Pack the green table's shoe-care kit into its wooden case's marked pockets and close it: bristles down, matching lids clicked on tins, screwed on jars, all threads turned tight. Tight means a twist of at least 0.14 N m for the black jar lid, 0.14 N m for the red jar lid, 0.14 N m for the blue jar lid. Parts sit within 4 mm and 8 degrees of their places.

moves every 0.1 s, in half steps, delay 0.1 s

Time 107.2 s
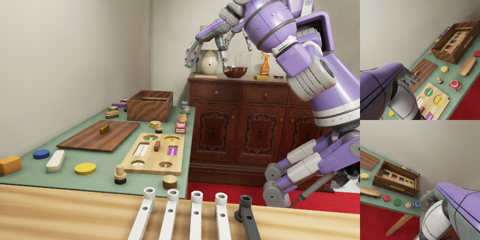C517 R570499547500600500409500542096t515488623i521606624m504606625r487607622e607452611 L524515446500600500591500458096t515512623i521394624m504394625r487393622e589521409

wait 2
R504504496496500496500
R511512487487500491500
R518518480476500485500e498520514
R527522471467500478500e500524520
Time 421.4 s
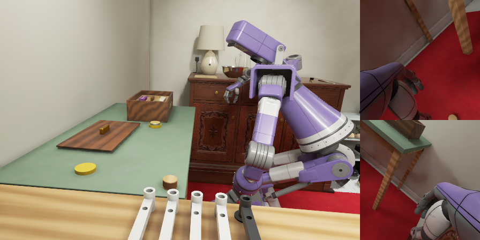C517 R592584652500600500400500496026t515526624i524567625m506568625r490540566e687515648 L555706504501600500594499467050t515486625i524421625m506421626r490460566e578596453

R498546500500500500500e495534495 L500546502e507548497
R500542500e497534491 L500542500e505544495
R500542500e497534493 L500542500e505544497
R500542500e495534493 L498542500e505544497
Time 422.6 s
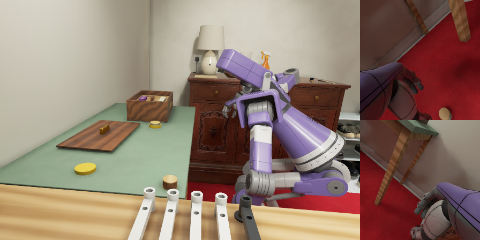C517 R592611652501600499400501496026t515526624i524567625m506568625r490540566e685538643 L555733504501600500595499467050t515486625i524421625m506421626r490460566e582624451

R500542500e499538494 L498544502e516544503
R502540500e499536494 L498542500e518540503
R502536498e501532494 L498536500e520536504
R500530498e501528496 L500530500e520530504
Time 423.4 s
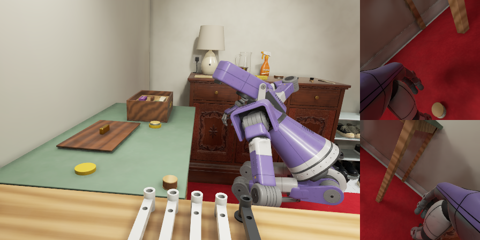C517 R593624652501600499400501496026t515526624i524567625m506568625r490540566e684550641 L554746505501600500595499467050t515486625i524421625m506421626r490460566e590638453

R500502500500500502500
hold
hold
L496526501502500502500t500499500
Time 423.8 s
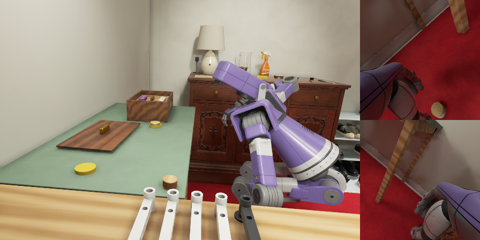C517 R592624652500600499400500496026t515526624i524567625m506568625r490540566e684550641 L554747505501600500594499467050t515486625i524421625m506421626r490460566e591639453

L493554503
L491568504
L491568503
L496556501
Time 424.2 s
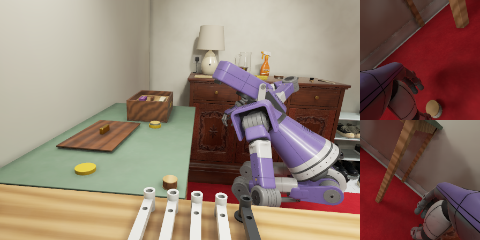C517 R592624652500600499400500496026t515526624i524567625m506568625r490540566e684550641 L553758505500600500594501467049t515485625i524421625m506421626r490460566e593645461

L500546502
L500542502
L500538500
L498522500
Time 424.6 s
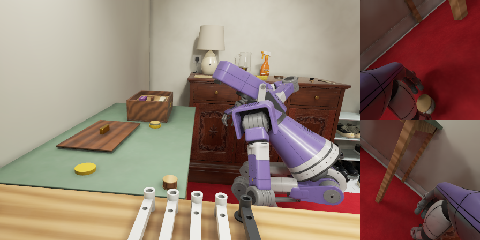C517 R592624652500600499400500496026t515526624i524567625m506568625r490540566e684550641 L553768506500600501594501467049t515485625i524421625m506421626r490460566e592651471

L498508500
hold
hold
Lt500497500i500503500m500504500
L500500500500498500500t500491500i500508500m500509500
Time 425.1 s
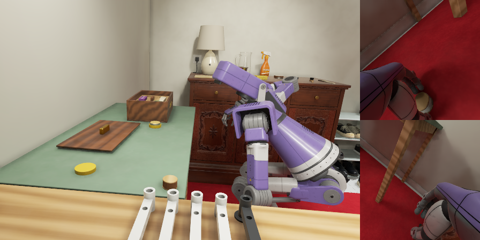C517 R593624652500600499400500496026t515526624i524567625m506568625r490540566e684550641 L552769505500600500594500467048t515485625i524422625m506422626r490460566e590653474

Lt500498499i500502500m500502499
L500500500500500500500t500494499i500503500m500503499r500500499
L500500500500502500500t500499500i500502500m500503500r499500500
Lt500497500i500505500r499500500
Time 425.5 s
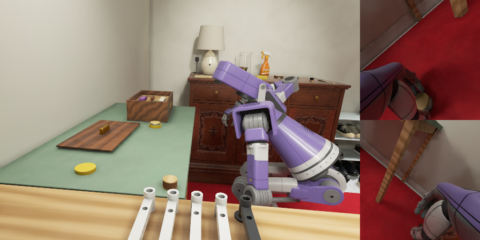C517 R592624652500600499400500496026t515526624i524567625m506568625r490540566e684550641 L552769505500600500595500468036t515478624i524427625m506428625r490460566e590653474

Lt500497500i500505500m500505500r500500501
Lt500496500i500504500r501500500
Lt500499500i499500500m500501500
Lt500497499i500502499m500502499r500500499
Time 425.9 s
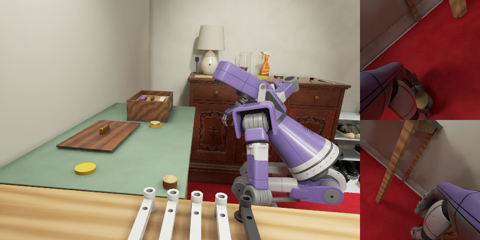C517 R592624652500600499400500496026t515526624i524567625m506568625r490540566e684550641 L552769505500600500594500467030t515476624i524431625m506432625r490460566e590653474

Lt501493499i500504499m500504499r500500497
L500498500t501490498i500505499m500505498
L500488500r500500497
L500474500t500490498i499506499m500505499r500500497
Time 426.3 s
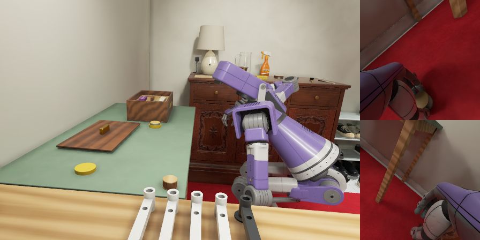C517 R592624652500600499400500496026t515526624i524567625m506568625r490540566e684550641 L552769505500600500595500467028t515475624i524432625m506433625r490460563e590653474

L500460498r500500497
L500446498r500500497
L500434500t501490498r500499497e509462441
L500428500e497458438
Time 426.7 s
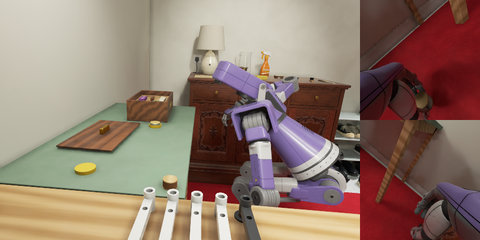C517 R592624652500600499400500496026t515526624i524567625m506568625r490540566e684550641 L552760505500600500595500467027t515475624i524432625m506433625r490460560e595648466

L500432500e492458444
L502446500m500505498r500499498e493468458
L500470500
hold
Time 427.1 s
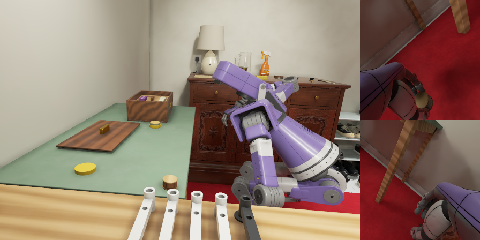C517 R592624652500600499400500496026t515526624i524567625m506568625r490540566e684550641 L552747505500600500595500467027t515475624i524432625m506433625r490458557e594640455

Lr500499499
hold
L500500500
R500496500 L502498500
R500490500e500492498 L502492500e516494503
R502484500e500486498 L500484498e526488503
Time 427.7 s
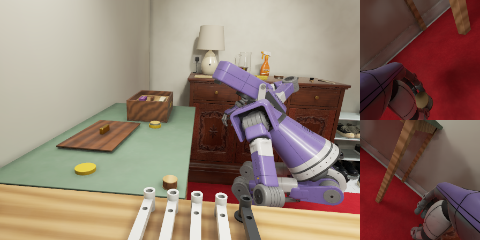C517 R592624652500600499400500496026t515526624i524567625m506568625r490540566e684550641 L553746505500600500595500467027t515475624i524432625m506433625r490457556e593639454

R502476500e502480498 L500474500e528482503
R500468500e504478499 L500468500e524476500
R500458500e504472501 L498460500e522470500
R500452500e506468501 L498454500e521464498
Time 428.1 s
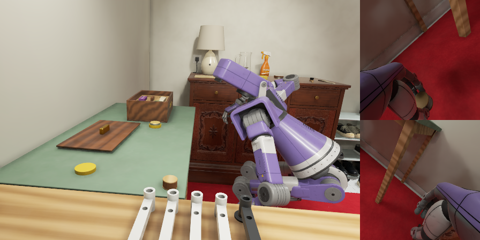C517 R593619652500600499400500496026t515526624i524567625m506568625r490540566e685546641 L553741505500600500594500467027t515475624i524432625m506434625r490457556e598636454

R500446500e508464499 L500446502e519460495
R500446500502500500500e508464499 L500444502500500502500e517458495
R500452500e506464503 L498452500e516462499
R500456500e503462505 L498458500e514464502
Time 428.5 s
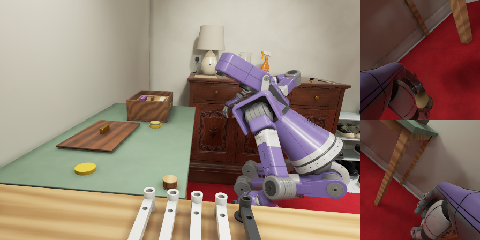C517 R593607652500600500400500496026t515526624i524567625m506568625r490540566e687537641 L552729505499600500594501467027t515475624i524432625m506433625r490457556e603626453

R500458500e503460507 L498458500e514464502
R500456500e505460505 L500456502e512462502
R500460500e503462507 L500458502e511464504
R500460500e503462507 L500460500e511462504
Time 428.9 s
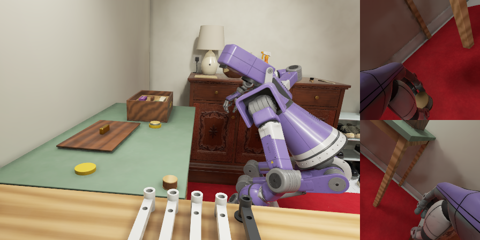C517 R593599652500600500400500496026t515526624i524567625m506568625r490540566e687531642 L552721505499600500595501467027t515475624i524432625m506433625r490457556e605620453

R500456500e505460507 L500458500e511460504
R500458500e503460507 L500458500e509460504
R500460500e503460507 L498458500e509462504
R500462500e503460505 L498460500e509464506
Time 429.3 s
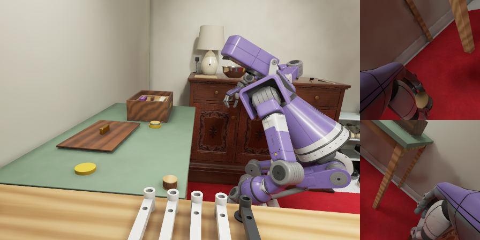C517 R593589652500600500400500496026t515526624i524567625m506568625r490540566e688521644 L552711506499600500594501467027t515475624i524432625m506434625r490457556e608610454

R500460500e503462505 L500462500e509462504
R500458500e503462505 L500460500e508462503
R500460500e503464505 L500460500e508462503
R500460500e503464507 L500460502502500500500e508462503
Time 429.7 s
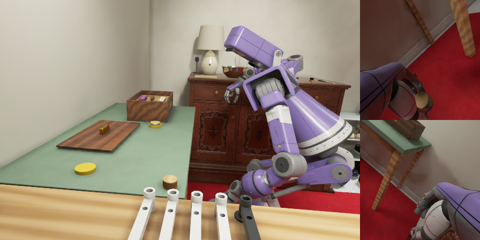C517 R593580652500600500400500496026t515526624i524567625m506568625r490540566e688513645 L552703506499600500595501467027t515475624i524432625m506434625r490457556e610602455

R500460500500500502500e503462507 L500460502e507462505
R500456500e503460505 L500456500e508460503
R500458500e501462506 L500456500e508460503
R500456500e501462506 L500456500e508460503
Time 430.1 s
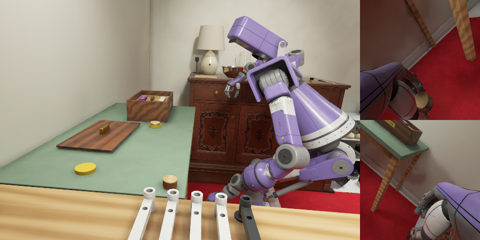C517 R593573652499600500400499496026t515526624i524567625m506568625r490540566e689507646 L552695506499600501594502467027t515475624i524432625m506434625r490457556e611596456

R500458500e499462506 L500458500e507460505
R498458500e499462506 L500458498e508460503
R498458500e499462506 L500456500t502489498m500504499e508460503
R500454500e501462504 L500454500e506460501
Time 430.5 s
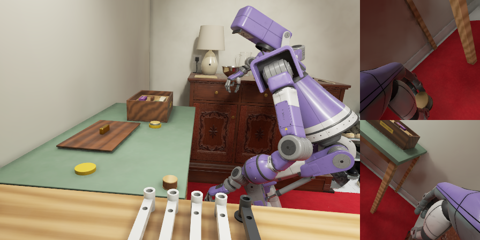C517 R593564652499600500400499496026t515526624i524567625m506568625r490540566e689499647 L552686506499600501595502467027t515475624i524432625m506434625r490457556e612588456

R500454502e501462504 L500454500e506460501
R500454502e501462504 L500456500e506460501
R500458500500500498500e499464504 L502458500e508462501
R500460500e499466504 L500460500e508464501
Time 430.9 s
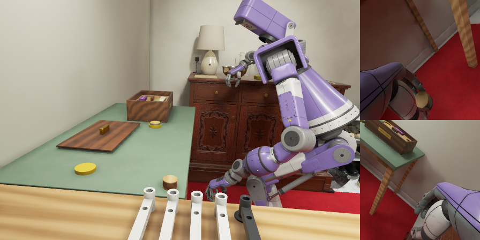C517 R593554652499600500400499496026t515526624i524567625m506568625r490540566e689491648 L552677506499600501594502467027t516475624i524432625m506433625r490457556e614579457

R500460500e502466502 L500460500t501491498i499505499e508464503
R500458500e502464502 L500458500e508462501
R500456500e502464502 L502456500e508462501
R500458500e502464502 L502458500498500500500e509462504
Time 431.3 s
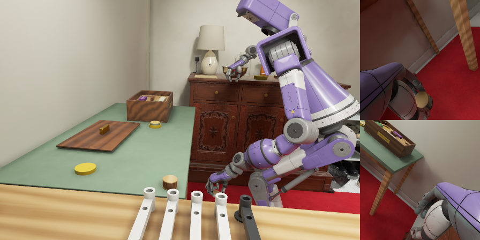C517 R593545652500600500400500496026t515526624i524567625m506568625r490540566e689482648 L552667506499600501594502467027t516475624i524432625m506433625r490457556e616569457

R500462500e500464502 L500462500e509464508
R500470500e499464504 L500470498e508468512
R500480500e497474504 L502478498e508476510
R500486500e498482502 L502484498500500498500e509486506
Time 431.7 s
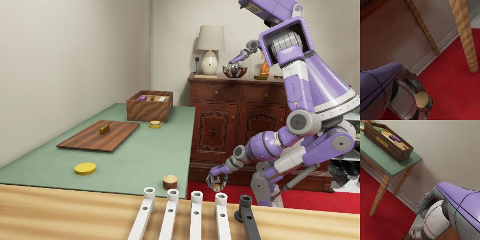C517 R593538652500600500400500496026t515526624i524567625m506568625r490540566e689477649 L552661505499600500594501467027t516475624i524432625m506433625r490457556e617564459

R500492500e498492500 L502492498e508494503
Re498498500
hold
hold
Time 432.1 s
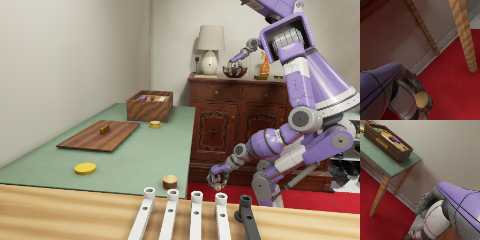C517 R593536652500600500400500496026t515526624i524567625m506568625r490540566e689474649 L553659505500600500594500467027t516475624i524432625m506433625r490457556e619562460

hold
L501472516498502498500t500492498
L502444533497504495500
L504420545497506493500
L505410552498508489500t500490498
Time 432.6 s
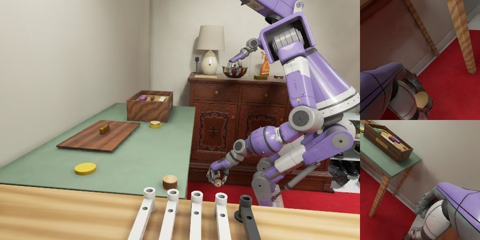C517 R593536652500600500400500496026t515526624i524567625m506568625r490540566e689474649 L553653508501600499594499466027t515475624i524432625m506433625r490457556e618561457

L506406556496508489500
L504404558496508489500
R500500500 L502404555496508489500e462500497
L498402555496508489500e454506506
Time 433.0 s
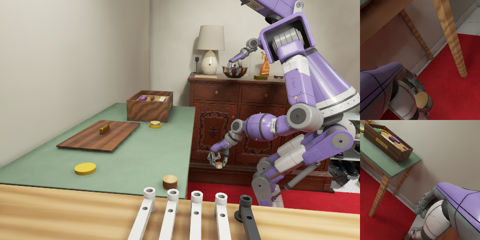C517 R593536652500600500400500496026t515526624i524567625m506568625r490540566e689474649 L554634519508600496592491461027t515475624i524432625m506433625r490457556e613559453

R500500500498500500500 L494400554494506489500e452514520
L492400553494506487500
L490398553494506487500
L489402549494504487500
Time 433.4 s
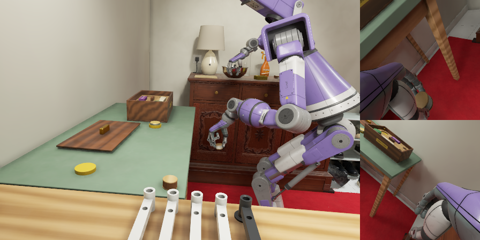C517 R593536652500600499400500496026t515526624i524567625m506568625r490540566e689474649 L554613530515599492589483457027t515475624i524432625m506433625r490457556e604561457

L485398550494504487500
L483398550493506484500
L479400549493506484500
L473400548494504489500e401494588
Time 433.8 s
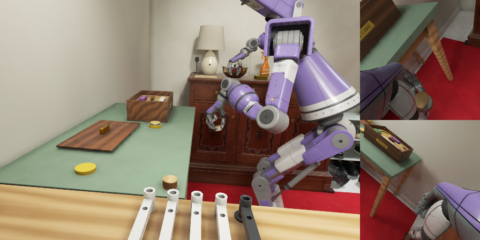C517 R593536652500600499400500496026t515526624i524567625m506568625r490540566e689474649 L552590541525596486584471455027t515475624i524432625m506433625r490457556e586566476

L467400545500506498500e379462551
L464404540505510507500e373436518
L457402537508510514500e384428510
L455402537512510514500e405430517
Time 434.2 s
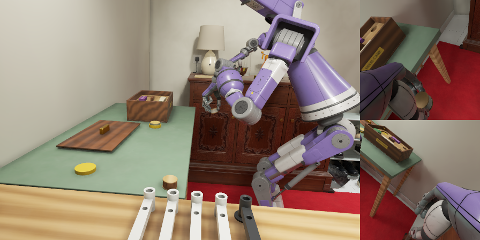C517 R593536652500600499400500496026t515526624i524567625m506568625r490540566e689474649 L547572549525596485582471451027t515475624i524432625m506433625r490457556e567559483

L450402538512512514500e414426515
L453408534512512514500e422418506
L459414533513514517500e432418496
L468426529515516519500e450428487
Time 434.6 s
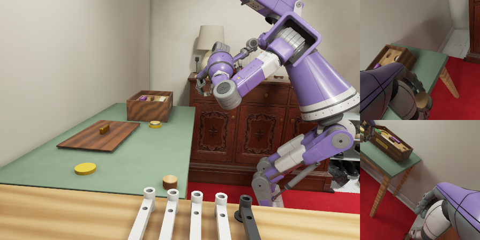C517 R593536652500600499400500496026t515526624i524567625m506568625r490540566e689474649 L537552557513599490580484442027t515475624i524432625m506433625r490457556e549543486

L477440524515516517500e466442484
L487458518512514512500e484466487
L494478511507510507500
hold
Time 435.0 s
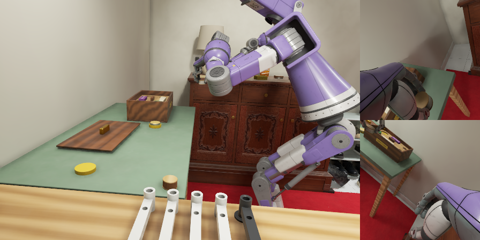C517 R593536652500600499400500496026t515526624i524567625m506568625r490540566e689474649 L531540562501600499574498433027t515475624i524432625m506433625r490457556e541531484

L500500500502500500500
hold
B501500500
B506502504
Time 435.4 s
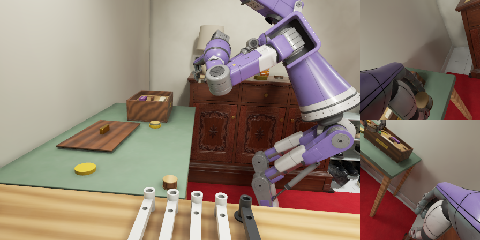C517 R593536652500600499400500496026t515526624i524567625m506568625r490540566e689474649 L531539563500600500573500432027t515475624i524432625m506433625r490457556e541531483

B516505511
B528509519
B539512527
B547515533
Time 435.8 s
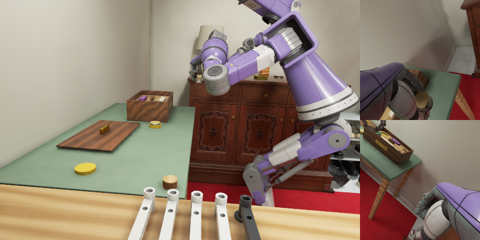C517 R580536651500600499400500492026t515526624i524567625m506568625r490540566e673474652 L522538560499600500576501435027t515475624i524432625m506433625r490457556e533531479

B555518538
B561521542
B564522544
B564522545
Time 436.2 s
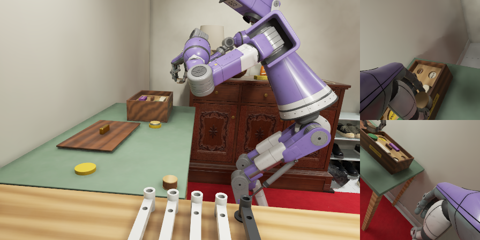C517 R548536647500600499402500482026t515526624i524567625m506568625r490540566e644474656 L499538550499600500582501442027t515475624i524432625m506433625r490457556e519531472

R501500498 B562521543
B559519541
B555518538
Lt502490498m500505498 B547515532
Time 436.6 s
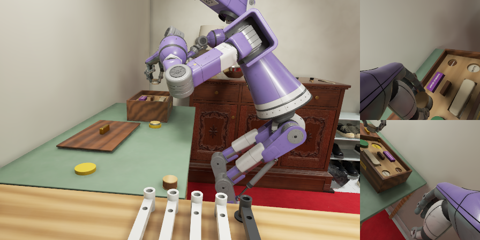C517 R501536634500600499405500469026t515526624i524567625m506568625r490540566e591474657 L467539531500600500589500454027t515475624i524432625m506433625r490457556e496531456

B536512525
B525508518
B515505511
hold
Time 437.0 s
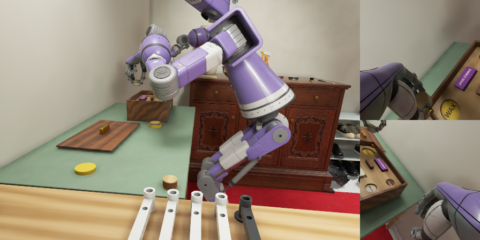C517 R481536626500600499407500462026t515526624i524567625m506568625r490540566e573474656 L453539521500600500592500460027t516475624i524432625m506434625r490457556e489531450

hold
hold
hold
hold
